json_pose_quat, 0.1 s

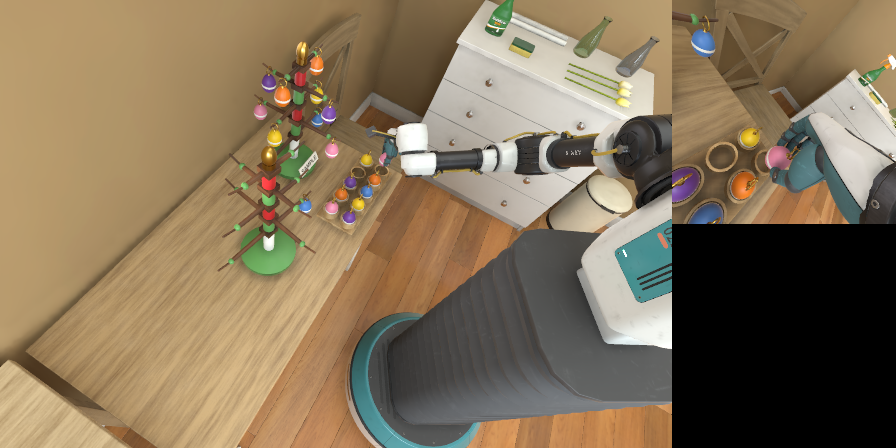R 287 -553 104, 0 -2 -100, -12 -99 2, 31, tips 15 22 124, 21 68 126, 4 68 125, -12 63 122, -28 64 109. Base. Camera 587 203 904, -14 -52 -84, -99 1 16
{"arm": {"position": [0.287, -0.553, 0.104], "rotation": [0.009, 0.998, -0.062, -0.001], "gripper": 0.031, "thumb": [0.015, 0.022, 0.124], "index": [0.021, 0.068, 0.126], "middle": [0.004, 0.068, 0.125], "ring": [-0.012, 0.063, 0.122], "little": [-0.028, 0.064, 0.109]}, "base": [0.000, 0.000, 0.000]}

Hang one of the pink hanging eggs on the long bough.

{"arm": {"position": [0.303, -0.535, 0.125], "rotation": [0.009, 1.000, 0.007, 0.000], "gripper": 0.017, "thumb": [0.016, 0.030, 0.123], "index": [0.021, 0.062, 0.125], "middle": [0.004, 0.067, 0.124], "little": [-0.028, 0.065, 0.109]}}
